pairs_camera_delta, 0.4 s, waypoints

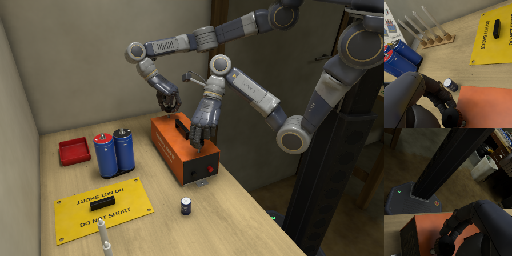R -92 -78 1020, -2 86 52, 97 14 -19, 25, tips 14 27 124, 24 67 125, 6 67 125, -10 44 55, -22 42 51. L 23 42 825, -3 86 51, 40 -46 79, 24, tips 15 -27 124, 24 -67 125, 6 -66 125, -10 -43 56, -22 -41 51. Base. Camera 611, 3 -86 -51

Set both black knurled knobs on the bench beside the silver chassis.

R: position x=-15 y=-8 z=+13 rotation rx=-0.5 ry=+18.3 rz=+11.3 grip=-16 thumb thumb_x=+0 thumb_y=+8 thumb_z=-2 index index_x=-1 index_y=-3 index_z=-1 middle middle_x=+0 middle_y=-4 middle_z=-1 ring ring_x=+0 ring_y=-1 ring_z=+0 little little_x=+0 little_y=+0 little_z=+0 | L: position x=+5 y=+6 z=-20 rotation rx=-0.2 ry=+7.7 rz=+4.4 grip=-15 thumb thumb_x=+1 thumb_y=-15 thumb_z=-4 index index_x=-1 index_y=+7 index_z=-2 middle middle_x=+0 middle_y=+6 middle_z=-2 ring ring_x=+0 ring_y=+0 ring_z=+0 little little_x=+1 little_y=+1 little_z=+0 | base forward=+0 left=+0 turn_left=+0.0
